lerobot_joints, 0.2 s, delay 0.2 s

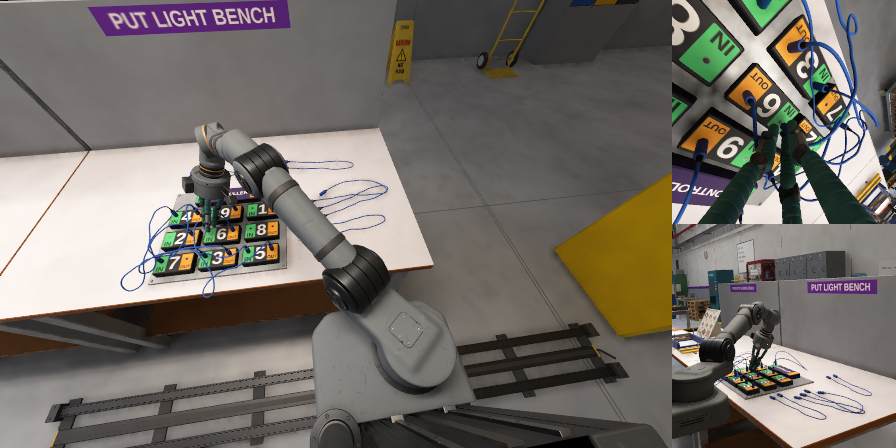R joints -37 0 61 47 4 83 -85, 517 514 68, -22 39 -90, -97 -3 23, 16. Torso joints 699. Base. Head -8 55. Camera 11 159 714, 57 -8 -82, -14 -99 0
{"j1.pos": -37.3, "j2.pos": 0.0, "j3.pos": 61.5, "j4.pos": 47.4, "j5.pos": 4.2, "j6.pos": 82.9, "j7.pos": -85.3, "grip.pos": 13, "t1.pos": 698.9, "forward.pos": 0.0, "left.pos": 0.0, "turn_left.pos": 0.0, "pan.pos": -8.0, "tilt.pos": 55.0}

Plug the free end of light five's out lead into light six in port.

{"j1.pos": -37.4, "j2.pos": 0.1, "j3.pos": 61.2, "j4.pos": 48.6, "j5.pos": 4.8, "j6.pos": 81.8, "j7.pos": -85.4, "grip.pos": 5, "t1.pos": 698.9, "forward.pos": 0.0, "left.pos": 0.2, "turn_left.pos": 0.0, "pan.pos": -8.2, "tilt.pos": 55.0}
